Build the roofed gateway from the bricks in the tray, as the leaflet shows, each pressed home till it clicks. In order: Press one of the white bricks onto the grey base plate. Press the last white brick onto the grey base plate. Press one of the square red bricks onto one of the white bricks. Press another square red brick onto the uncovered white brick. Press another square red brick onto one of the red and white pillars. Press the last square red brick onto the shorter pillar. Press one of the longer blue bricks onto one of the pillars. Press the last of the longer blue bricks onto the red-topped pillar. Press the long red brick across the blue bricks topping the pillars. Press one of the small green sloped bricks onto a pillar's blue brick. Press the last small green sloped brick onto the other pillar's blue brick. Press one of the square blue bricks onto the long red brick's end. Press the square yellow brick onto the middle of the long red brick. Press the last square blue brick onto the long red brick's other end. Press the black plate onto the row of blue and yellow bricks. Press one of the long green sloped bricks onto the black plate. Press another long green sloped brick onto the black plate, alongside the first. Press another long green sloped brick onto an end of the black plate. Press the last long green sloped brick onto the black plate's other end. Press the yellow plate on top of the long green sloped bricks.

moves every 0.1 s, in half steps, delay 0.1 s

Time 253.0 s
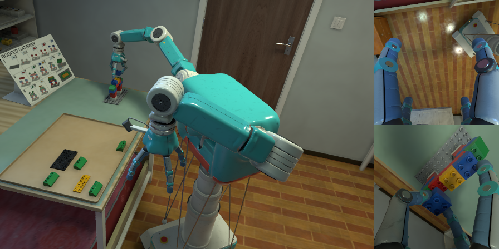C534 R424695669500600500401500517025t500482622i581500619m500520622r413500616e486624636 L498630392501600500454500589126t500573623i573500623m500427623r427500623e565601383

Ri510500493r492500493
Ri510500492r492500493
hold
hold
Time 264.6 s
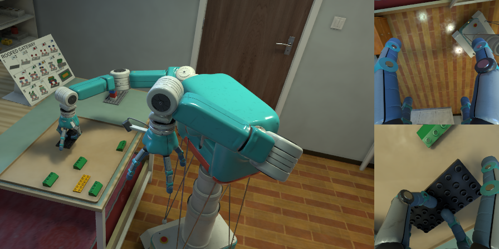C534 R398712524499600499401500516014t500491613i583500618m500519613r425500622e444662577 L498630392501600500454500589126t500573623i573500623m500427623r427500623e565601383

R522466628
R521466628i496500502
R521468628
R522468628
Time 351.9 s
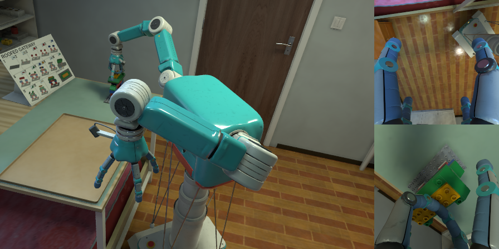C534 R424692655500600501401500516000t500497610i579500621m500505611r424500622e484610627 L481630384501600500454500589126t500573623i573500623m500427623r427500623e548601374

hold
Ri498500501
R502496499
Rt500500498i504500498m500496496r495500498
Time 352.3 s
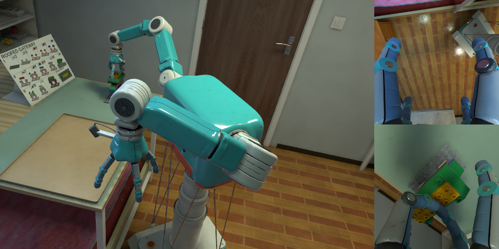C534 R424692656500600501401500516000t500497610i576500621m500505611r425500622e484610627 L481630384501600500454500589126t500573623i573500623m500427623r427500623e548601374

R502494499t500492500i512500493m500505499r486500492
R500492500t500486501i516500490m500512500r485500490
R501488502i514500491r486500490
R501476502i510500493
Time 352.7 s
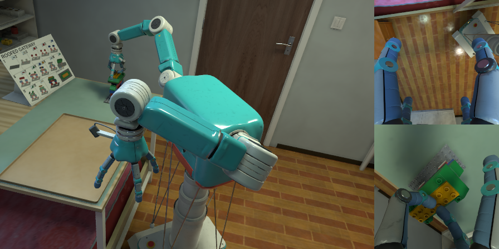C534 R424691655500600501401500516011t500487611i588500615m500511610r412500615e484609627 L481630384501600500454500589126t500573623i573500623m500427623r427500623e548601374

R500464500t500498500i506500495
R502472499m500501501r497500498
Rt500501500
Ri502500498r498500499
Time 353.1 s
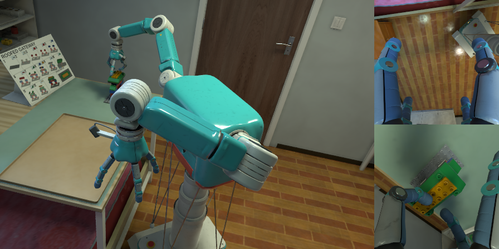C534 R424686656500600501401500516021t500483611i595500610m500517611r405500609e485608626 L481630383501600500454500589126t500573623i573500623m500427623r427500623e548601374

hold
R500498500
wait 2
R500500500
hold
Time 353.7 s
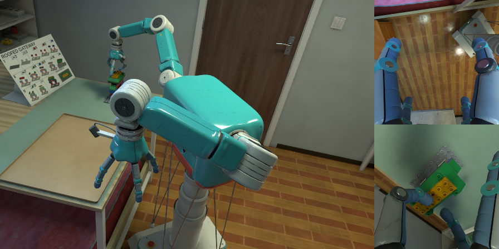C534 R424686655500600501401500516020t500484611i594500610m500517612r404500608e485608626 L481630384501600500454500589126t500573623i573500623m500427623r427500623e548601374

hold
hold
R500478500t500492500m500508500
R500462494t500484502m500516502
R495456468t500482506m500523510
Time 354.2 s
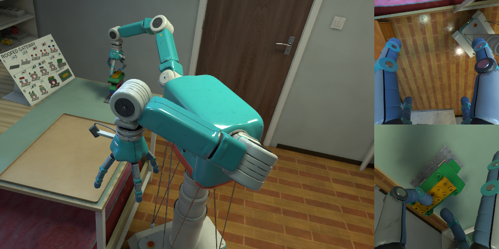C534 R423685655500600501401500516022t500482611i594500610m500518612r404500609e486608626 L481630384501600500454500589126t500573623i573500623m500427623r427500623e548601374

R491464437t500474511m500527511
R488478409t500475509m500527508
R486492391t500475505m500523503
R485498395
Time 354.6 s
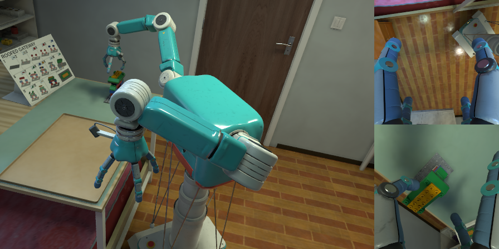C534 R422678643500600501401500516080t500454622i594500610m500547623r404500609e489603624 L481630384501600500454500589126t500573623i573500623m500427623r427500623e548601374

R487500412
R491500431
R494500451
R497498473498500501500
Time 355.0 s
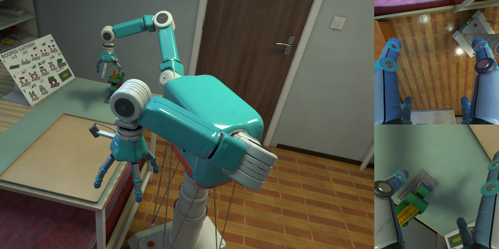C534 R419678624500600501401500516109t500439623i595500610m500561623r404500609e488602622 L481630384501600500454500589126t500573623i573500623m500427623r427500623e548601374

hold
hold
hold
hold
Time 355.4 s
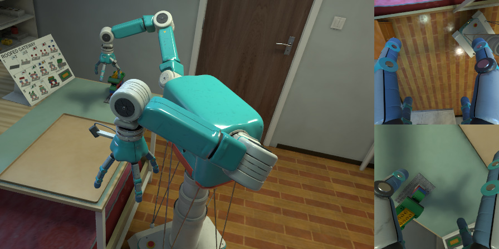C534 R419678620500600501401500516109t500438623i595500610m500561623r404500609e487602622 L481630384501600500454500589126t500573623i573500623m500427623r427500623e548601374

hold
hold
hold
hold
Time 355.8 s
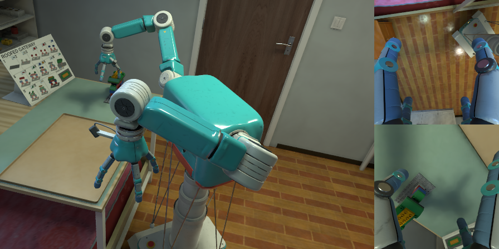C534 R419678620500600500401500516109t500438623i595500610m500561623r404500609e488602622 L481630384501600500454500589126t500573623i573500623m500427623r427500623e548601374

hold
hold
hold
hold
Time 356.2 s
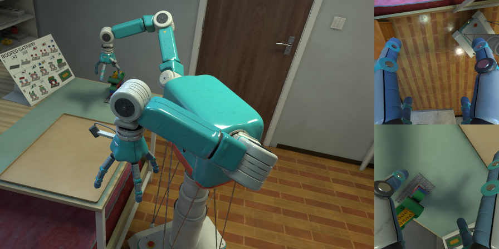C534 R419678620500600500401500516109t500438623i595500610m500561623r404500609e488602622 L481630384501600500454500589126t500573623i573500623m500427623r427500623e548601374

done
